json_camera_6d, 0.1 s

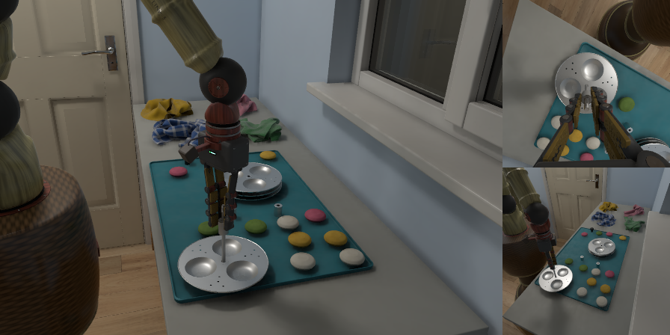R -56 101 885, -3 90 43, -72 -31 61, 19. Base. Camera 617, 3 -90 -43
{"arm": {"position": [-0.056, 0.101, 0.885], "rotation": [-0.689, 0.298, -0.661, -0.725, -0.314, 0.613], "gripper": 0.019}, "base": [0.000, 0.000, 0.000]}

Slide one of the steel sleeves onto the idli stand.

{"arm": {"position": [-0.057, 0.134, 0.901], "rotation": [-0.689, 0.300, -0.660, -0.725, -0.312, 0.614], "gripper": 0.011}, "base": [0.000, 0.000, 0.000]}
